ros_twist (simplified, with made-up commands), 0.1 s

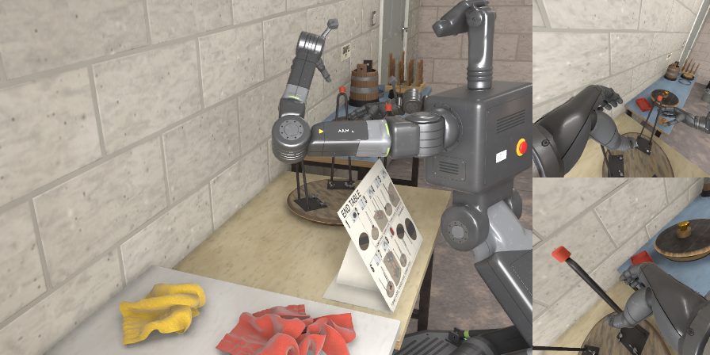R 587 -141 257, 36 82 -44, 90 -43 -7, 74, tips 15 3 124, 21 91 126, 4 91 125, -12 92 121, -28 94 108. L 488 140 489, 11 -67 -73, -98 5 -19, 74, tips 15 -2 124, 21 -91 125, 4 -92 125, -12 -91 121, -27 -92 108. Base. Camera -726 1328 818, 73 -58 -37, -63 -77 -4

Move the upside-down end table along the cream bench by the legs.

right_twist: {linear: {x: 0.029, y: 0.071, z: -0.043}, angular: {x: 0.00, y: 0.00, z: 0.00}}
right_gripper: {position: 0.074}
right_thumb: {thumb_x: 0.000, thumb_y: 0.000, thumb_z: 0.000}
right_index: {index_x: 0.000, index_y: 0.000, index_z: 0.000}
right_middle: {middle_x: 0.000, middle_y: 0.000, middle_z: 0.000}
right_ring: {ring_x: 0.000, ring_y: 0.000, ring_z: 0.000}
right_little: {little_x: 0.000, little_y: 0.000, little_z: 0.000}
left_twist: {linear: {x: 0.000, y: 0.000, z: 0.000}, angular: {x: 0.00, y: 0.00, z: 0.00}}
left_gripper: {position: 0.074}
left_thumb: {thumb_x: 0.000, thumb_y: 0.000, thumb_z: 0.000}
left_index: {index_x: 0.000, index_y: 0.000, index_z: 0.000}
left_middle: {middle_x: 0.000, middle_y: 0.000, middle_z: 0.000}
left_ring: {ring_x: 0.000, ring_y: 0.000, ring_z: 0.000}
left_little: {little_x: 0.000, little_y: 0.000, little_z: 0.000}
cmd_vel: {linear: {x: 0.000, y: 0.000}, angular: {z: 0.00}}
